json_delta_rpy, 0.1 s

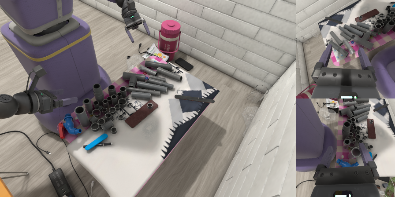R 266 -135 423, 8 85 -51, 98 4 20, 68. L 250 274 447, 81 -29 -51, -49 -82 -31, 68. Camera 705 -286 928, -35 50 -79, 78 62 5

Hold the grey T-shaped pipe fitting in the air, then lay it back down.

{"left": {"position": {"x": 4.5, "y": -14.6, "z": -4.7}, "rotation": {"roll": 5.1, "pitch": -1.3, "yaw": -6.9}}}
